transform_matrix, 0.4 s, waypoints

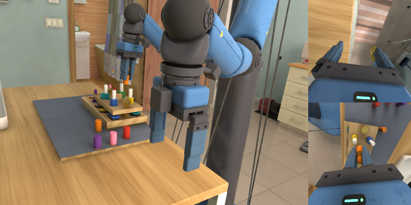R 341 -136 184, 13 5 -99, 94 33 14, 19. L 504 384 186, 0 0 -100, 0 100 0, 94. Base. Camera 761 705 409, -52 -79 -32, -85 53 7
right matrix: -0.331 0.935 0.127 0.341 0.944 0.327 0.053 -0.136 0.008 0.137 -0.990 0.184; gripper: 0.019
left matrix: -1.000 -0.001 0.002 0.504 -0.001 1.000 0.001 0.384 -0.002 0.001 -1.000 0.186; gripper: 0.094
base: 0.000 0.000 0.000

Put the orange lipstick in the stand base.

right matrix: -0.333 0.938 0.100 0.383 0.942 0.335 -0.005 -0.272 -0.038 0.093 -0.995 0.169; gripper: 0.017
left matrix: -1.000 0.000 0.002 0.505 0.000 1.000 0.001 0.385 -0.002 0.001 -1.000 0.185
